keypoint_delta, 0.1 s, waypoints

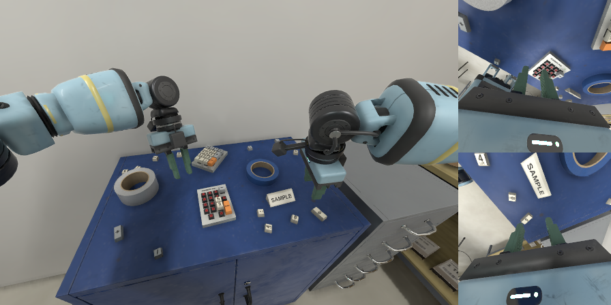R 213 333 287, 19 97 12, -2 -12 99, 44. L -129 331 337, 18 92 -35, 78 8 62, 25. Base. Camera 435, 0 62 79, 100 0 0

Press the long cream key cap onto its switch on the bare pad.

R514525483541490516503494510 L437489512497506532515506515
